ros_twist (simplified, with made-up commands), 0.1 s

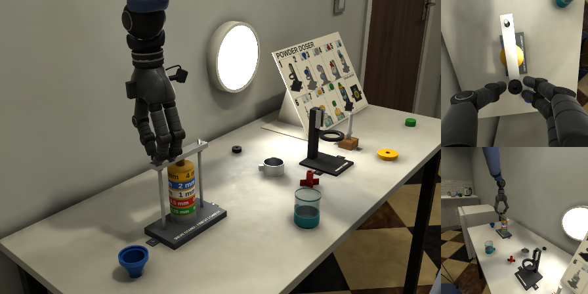R 746 87 207, -1 -1 -100, -100 7 1, 30, tips 0 -27 176, 15 26 178, -15 26 178. Base. Camera -2 564 604, 69 -60 -41, -66 -75 -2

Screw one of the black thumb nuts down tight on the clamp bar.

twist: {linear: {x: -0.006, y: 0.004, z: -0.002}, angular: {x: 0.04, y: 0.01, z: 1.95}}
gripper: {position: 0.030}
thumb: {thumb_x: 0.000, thumb_y: 0.000, thumb_z: 0.000}
index: {index_x: 0.000, index_y: 0.000, index_z: 0.000}
middle: {middle_x: 0.000, middle_y: 0.000, middle_z: 0.000}
cmd_vel: {linear: {x: 0.000, y: 0.000}, angular: {z: 0.00}}
